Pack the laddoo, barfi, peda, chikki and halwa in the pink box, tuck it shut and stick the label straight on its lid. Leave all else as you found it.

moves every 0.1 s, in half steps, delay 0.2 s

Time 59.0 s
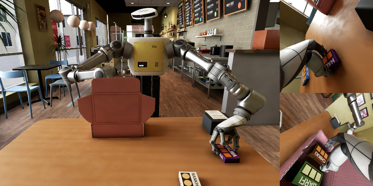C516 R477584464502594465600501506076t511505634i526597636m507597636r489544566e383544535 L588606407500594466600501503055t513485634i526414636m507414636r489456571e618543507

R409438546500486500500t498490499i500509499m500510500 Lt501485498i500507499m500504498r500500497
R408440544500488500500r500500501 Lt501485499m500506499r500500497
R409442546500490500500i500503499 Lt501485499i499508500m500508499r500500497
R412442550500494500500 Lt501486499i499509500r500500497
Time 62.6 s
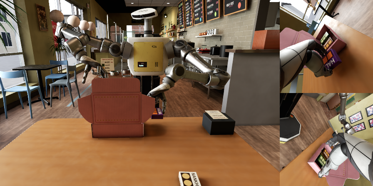C516 R436553497507593464598500520104t509490633i526611635m507612636r489543571e367479579 L515583461501594466600500503053t513484634i526416635m507415635r489453560e615554511

L391484495t500485498
L407494493t500485498
L434502494t500485498
L466508496t500485498
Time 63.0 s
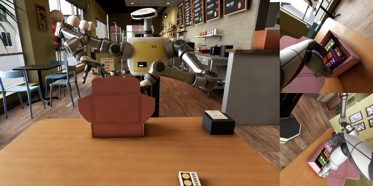C516 R436553497507593464598500520104t509490633i526611635m507612636r489543571e367479579 L492580461501594467600500503053t513484634i526416635m507415635r489453560e595553503

L489510499t500485498
L500508500t500485498
Lt500485498
Lt500485498
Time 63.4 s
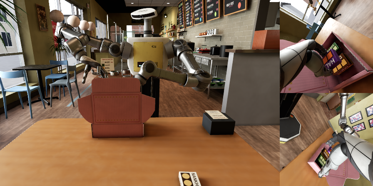C516 R436553497507593464598500520104t509490633i526611635m507612636r489543571e367479579 L485582460501594466600500503053t513484634i526416635m507415635r489453560e590554503

Lt500485498
Lt500485498
Lt500485498
Lt499485498
L504496501t499485498
Lt499485498
Lt499485498
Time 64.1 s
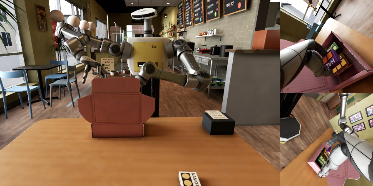C516 R436553497507593464598500520104t509490633i526611635m507612636r489543571e367479579 L485582460501594466600500503053t513484634i526416635m507415635r489453560e590554503

Lt499485498
Lt499485498
L503500503t499485498
L501514504500504500500t499485498
L499530504500508500500t499485498
L499542502t499485498
